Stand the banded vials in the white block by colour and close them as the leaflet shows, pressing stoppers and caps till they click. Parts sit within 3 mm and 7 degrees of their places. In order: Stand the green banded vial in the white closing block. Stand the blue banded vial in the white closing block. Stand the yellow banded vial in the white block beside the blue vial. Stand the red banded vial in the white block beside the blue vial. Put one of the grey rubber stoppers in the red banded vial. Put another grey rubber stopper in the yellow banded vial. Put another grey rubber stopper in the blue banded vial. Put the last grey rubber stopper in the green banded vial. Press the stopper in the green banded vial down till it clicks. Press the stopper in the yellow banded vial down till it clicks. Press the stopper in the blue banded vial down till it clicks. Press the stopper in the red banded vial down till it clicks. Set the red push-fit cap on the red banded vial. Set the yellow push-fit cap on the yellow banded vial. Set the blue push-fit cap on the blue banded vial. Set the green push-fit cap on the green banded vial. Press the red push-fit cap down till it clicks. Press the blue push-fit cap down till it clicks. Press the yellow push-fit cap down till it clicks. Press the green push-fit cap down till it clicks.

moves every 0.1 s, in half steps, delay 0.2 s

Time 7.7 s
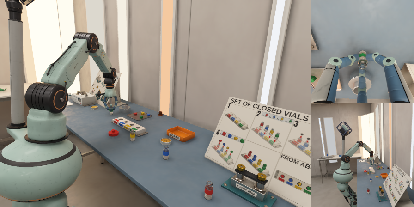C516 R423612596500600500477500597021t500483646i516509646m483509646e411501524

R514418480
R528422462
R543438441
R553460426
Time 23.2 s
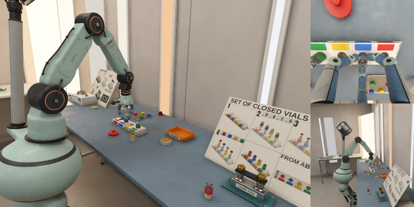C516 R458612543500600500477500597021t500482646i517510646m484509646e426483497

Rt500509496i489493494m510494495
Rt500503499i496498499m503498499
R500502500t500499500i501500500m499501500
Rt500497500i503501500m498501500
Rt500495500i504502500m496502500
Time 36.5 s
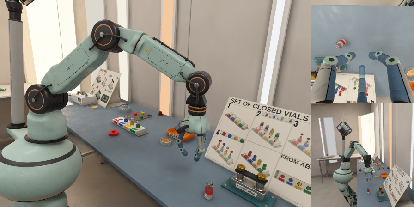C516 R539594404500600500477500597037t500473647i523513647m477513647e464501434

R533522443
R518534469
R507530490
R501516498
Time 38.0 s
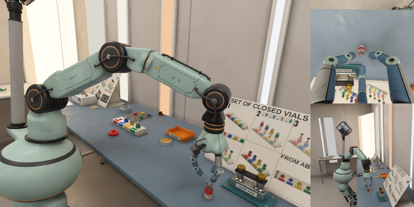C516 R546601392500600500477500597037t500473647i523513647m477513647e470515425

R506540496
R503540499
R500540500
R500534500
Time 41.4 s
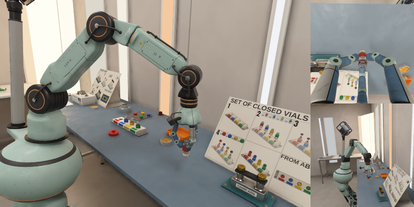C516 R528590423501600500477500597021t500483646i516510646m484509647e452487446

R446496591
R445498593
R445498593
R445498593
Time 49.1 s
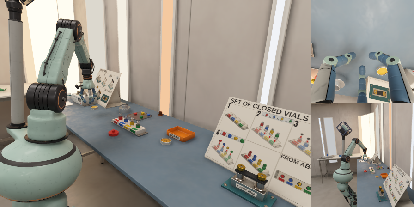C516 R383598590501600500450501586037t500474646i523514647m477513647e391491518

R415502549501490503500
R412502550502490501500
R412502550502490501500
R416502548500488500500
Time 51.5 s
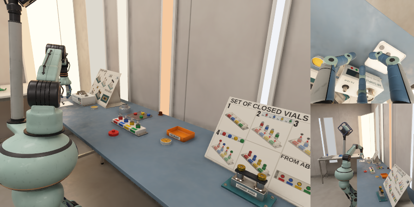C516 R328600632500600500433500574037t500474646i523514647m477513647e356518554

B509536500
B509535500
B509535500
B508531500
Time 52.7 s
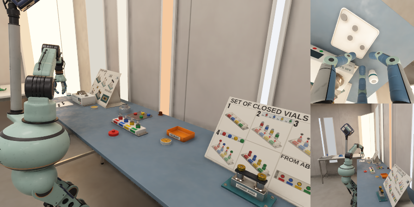C516 R307600663500600500433500574037t500474646i523514647m477513647e335518584

hold
hold
hold
R498516504t500502500i498499500m501499500
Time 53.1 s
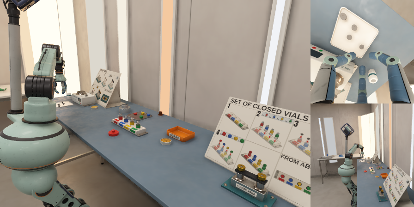C516 R307600663500600500433500574037t500474646i523514647m477513647e335518584

R497532505t500504499i495497498m505497498
R497540505t500504500i496498500m503498500
R498538504t500504499i495497498m505497498
R499524502t500501501i499500501m500500501
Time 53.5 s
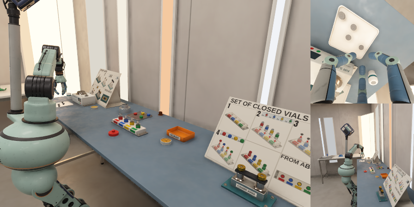C516 R307605664500600500433500574031t500476646i521512646m480512646e335522585

R500510500t500504499i496497499m505497499
R500502500t500499500i502501501m498501501
Ri501501501m499500501
Rt500498501i502501501
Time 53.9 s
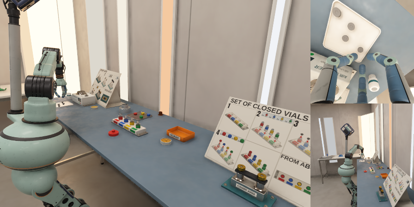C516 R307609664500600500433500574024t500480646i517510646m483510646e335523586

Rt500499501
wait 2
R503510490
R505522480
R505530485
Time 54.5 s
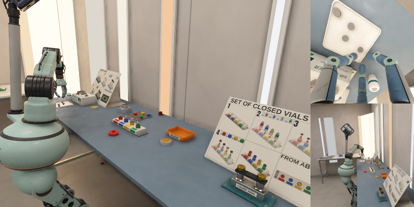C516 R306609664500600500433500574028t500478647i519511647m481511647e335523586

R501534494
R500536500
R500534500
R500524500499502502500
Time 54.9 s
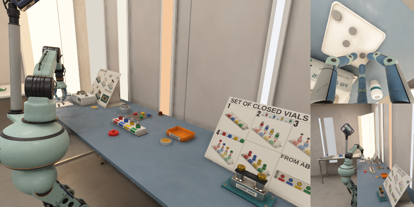C516 R307616661500600500433500574028t500478647i519511647m481511647e335523586

hold
R500502500500500500500
Rm500501500
hold
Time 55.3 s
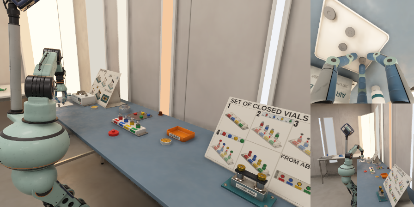C516 R307620661500600500434500575028t500478647i519511647m481511647e335525586

Rm499501500
Rt500505500i496498500m504498500
hold
Rt500505500i496498500
Rt500505500i496497500m504497500
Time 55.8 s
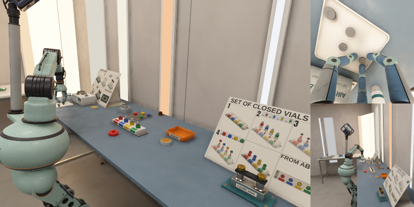C516 R307620661500600500433500575022t500481647i517510647m483510647e335525586

Rt500505500i496497500m504498500
Rt500505500i496497500m504498500
Rt500503498i497498498m503498498
Rt500506496i492495495m508496495
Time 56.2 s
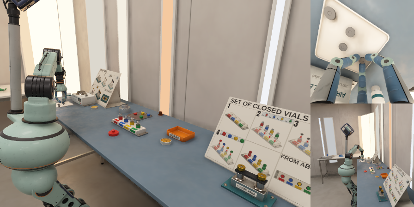C516 R307620661500600500433500575016t500485647i514508647m486508647e335525586

Rt500509494i487493492m512493492
Rm512493493
Rt500509496
R500492500
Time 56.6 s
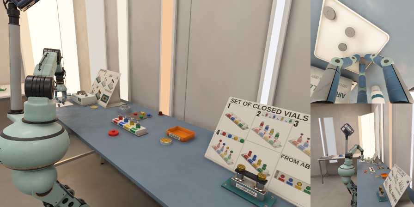C516 R307620661500600500433500575013t500486646i513507646m487507646e335525586

R500480500m512494494
R500462500500502500500
R504444497500506500500
R514426489500508500500
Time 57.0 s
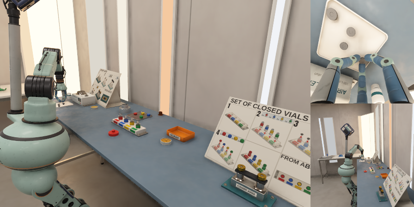C516 R307616661500600500434500575013t500486646i513507646m487507646e335522585

R529418477500508500500
R552432459500506500500
R571454446498506499500
R582476438498508499500
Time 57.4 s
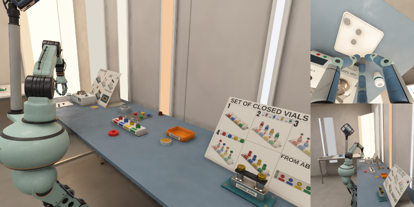C516 R314600656500600501438499578013t500486646i513507646m487507646e340508579

R584490435498508499500
R583494432498508499500
R586496431498508499500
R588496432500506500500
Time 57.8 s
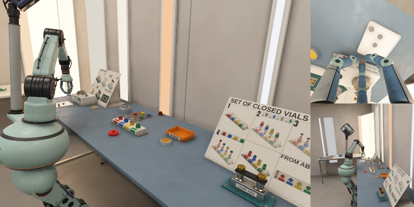C516 R330597644500600500442500582013t500486646i513507646m487507646e348496571

R584496435500506500500
R584496435498508499500
R584496435498508499500
R584496435498506499500
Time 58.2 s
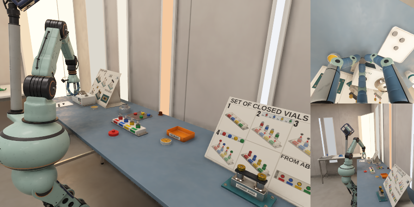C516 R351596627499600501447499585013t500486646i513507646m487507646e361483558

R584496435498506499500
R584496435498508499500
R585496433498508499500
R586496431498508499500
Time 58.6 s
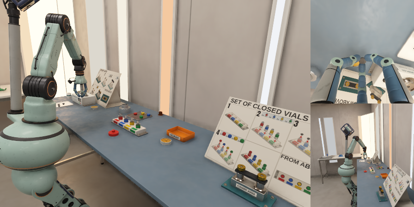C516 R370595613499600500452499588013t500486646i513507646m487507646e368476547

R585496433499508497500
R585496433499506497500
R585498433498506499500t500508496m513495494
R587498434498508499500
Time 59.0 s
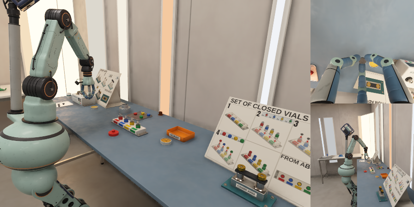C516 R388595598500600500457500590013t500486646i513507646m487507646e373472537

R587496434498508499500
R584496435498506499500
R585496433499508497500
R584496435499508497500
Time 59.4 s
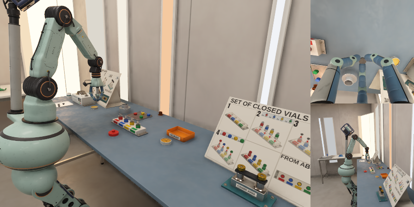C516 R407594583499600500462500592013t500486646i513507646m487508646e377471530

R584496435498506499500
R587496434498506499500
R587498434498508499500
R586500435499508497500
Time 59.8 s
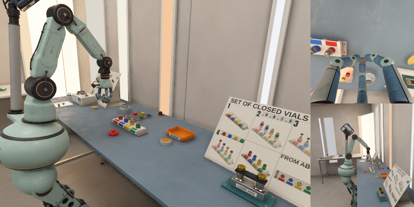C516 R424593571499600500466500594013t500486646i513507646m487508646e380470527

R586502435499508497500
R576514442498506499500
R560528456498506499500
R534538477498508499500
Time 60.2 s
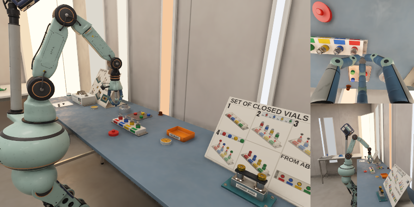C516 R444594555499600500472500596013t500486646i513507646m487508646e389472524

R511538492501508498500
R500526500
R499512502i487495494
hold
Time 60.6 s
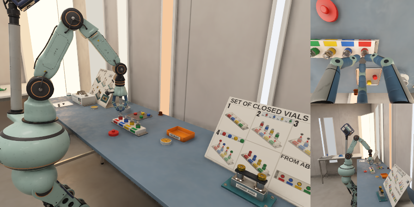C516 R448601552499600500477499597013t500486646i513507646m487508646e395475526

hold
R500500500
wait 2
R498504508
R496506513
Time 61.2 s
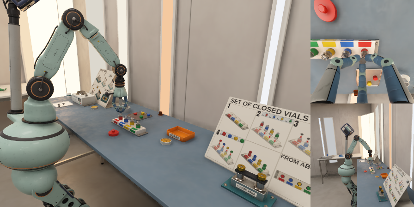C516 R448602552500600500477500597013t500486646i513508646m487508646e396476526

R496506512
R498504504
hold
hold
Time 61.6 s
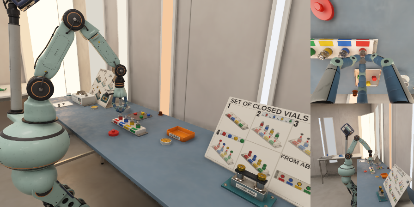C516 R447603554500600500477500597013t500486646i513508646m487508646e396476527

hold
R500502500t500507497i488493493m513494493
R500506500
R501508498
R500510500
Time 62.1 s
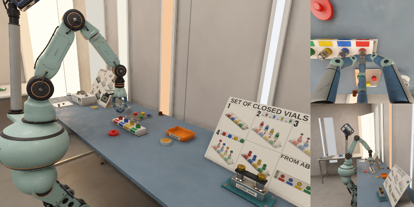C516 R447603554500600500477500597013t500486646i513508646m487508646e397476527

R500510500
R500508500
hold
hold
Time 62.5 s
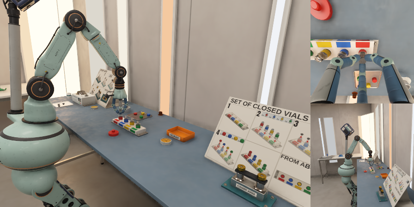C516 R448605554500600500477500597013t500486646i513507646m487508646e398477528

hold
R500504500t500504498i493497497m506497497
R500508500t500501500i499500500m501500500
Rt500498500i502501500m498501500
R500498500t500496500i504502500m497502500
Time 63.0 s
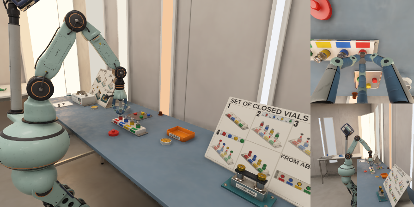C516 R448606554500600500477500597014t500486646i513508646m487508646e398477528

R498488499t500493500i505503500m495503500
R498476499t500494500m495503500
R496462503m497501500
R487452512
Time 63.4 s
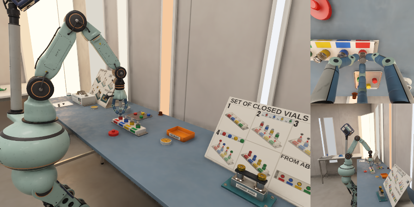C516 R447605554500600500477500597024t500480646i517510646m483510646e397476527

R460462531
R432478551
R419492560
R412498564
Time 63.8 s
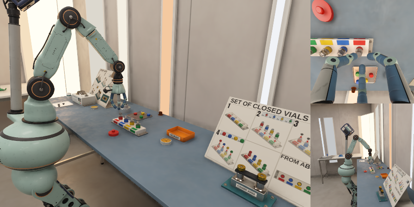C516 R441596558500600500477500597028t500478646i519511647m481511646e388472526

R412500565499500502500
R412502564
R412502565
R412502565
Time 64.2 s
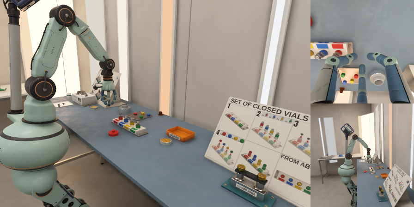C516 R425596570500600500477501597028t500478646i519511647m481511646e382471528

R412502564
R412504564
R412504564
R414502565
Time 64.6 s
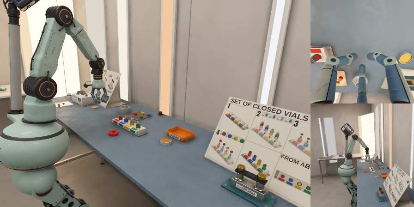C516 R402596586500600499477501597028t500478646i519511647m481511646e376471533

R413502566
R412502565
R412502564
R412504564
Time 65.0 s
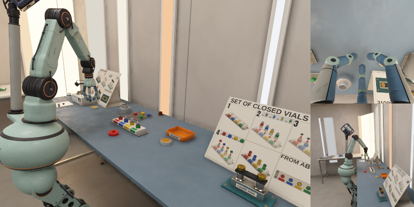C516 R383597600500600499477501597028t500478646i519511647m481511646e371474541

R412504565
R412502565
R414502565
R412504564
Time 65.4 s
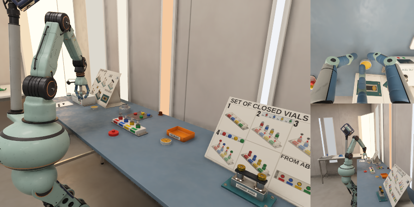C516 R366597612500600499477501597028t500478646i519511647m481511646e367477548

R414504565
R412502565
R413502562
R415504563
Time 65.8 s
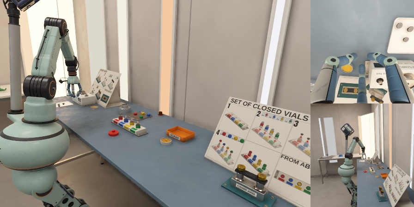C516 R344597628500600499477501597028t500478646i519511647m481511646e356485561

R414506565
R415512563
R427526553
R445540539
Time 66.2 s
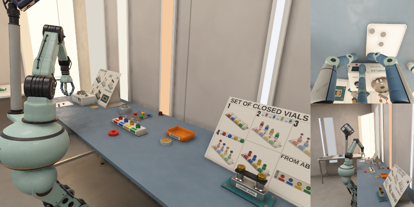C516 R325598642500600499477501597028t500478646i519511647m481511646e346496571

R470546521
R489542508
R499526502
R502510501500500500500
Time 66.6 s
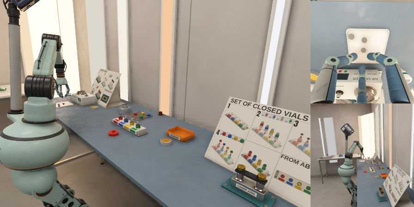C516 R315607649500600499477501597028t500478646i519511647m481511646e341505577

R501504498
hold
R500500500
hold
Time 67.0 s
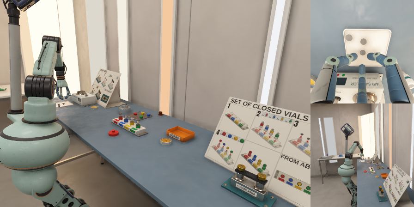C516 R315610649500600499477501597028t500478646i519511647m481511646e341506578

hold
R501514503
R501526503
R499532502
R500532500
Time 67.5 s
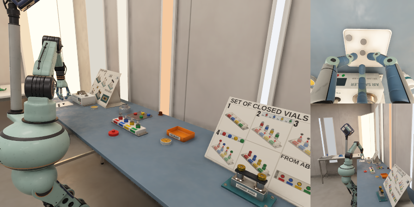C516 R315611649500600499477501597028t500478646i519511647m481511646e341507579

R500532500
R500530500
R500520500
R500510500
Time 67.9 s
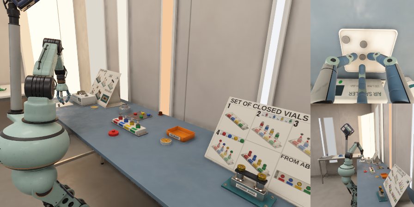C516 R315618650500600499477501597028t500478646i519511647m481511646e340511581

hold
hold
Rt500504500i496498500m504498500
hold
Rt500504500i496498500
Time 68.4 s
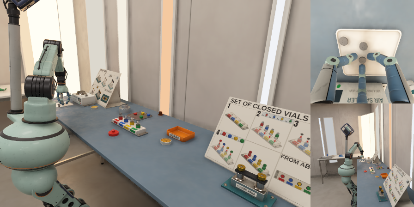C516 R315620650500600499477500597028t500478646i519511646m481511646e340511581

Rt500504500i496497500m504498500
Rt500504500i496497500m504498500
Rt500504500i496497500
Rt500501500i499499500m501500500
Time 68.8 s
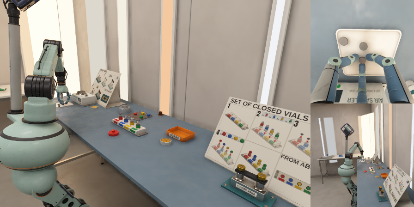C516 R315620650500600499477500597018t500483646i514509646m485508646e340511581

Rt500504498i494497497m505497497
Rt500507496i490494494m510494494
Rt500509495i488493493m512493493
R500496500
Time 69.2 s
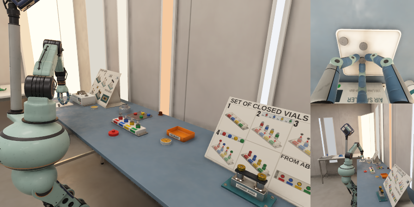C516 R315620650500600500477500597016t500484647i513508647m486508647e340511581

R500486500
R500470500
R500452500
R508436493
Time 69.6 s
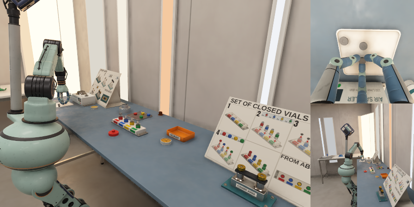C516 R315618650500600499477501597014t500485646i512507646m487507646e340510580

R521420484
R542424470
R564444452
R580468439
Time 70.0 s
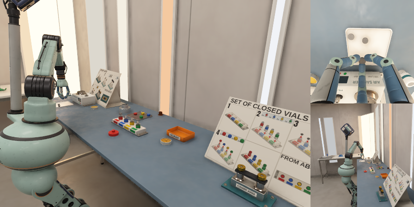C516 R318603647500600500477500597014t500485646i512507646m487507646e344499573

R584486435
R588494432
R587496434
R587496434
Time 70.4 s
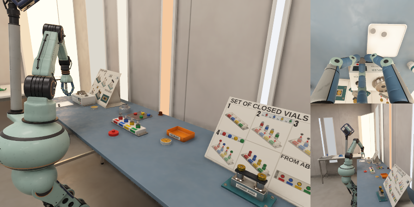C516 R336597634499600500477500597014t500485646i512507646m487507646e355486562

R588496432
R588496432
R588496432
R587498434
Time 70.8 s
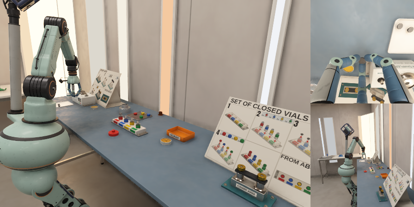C516 R355596619499600500477500597014t500485646i512507646m487507646e363478551

R587498434
R587496434
R588496432
R588496432
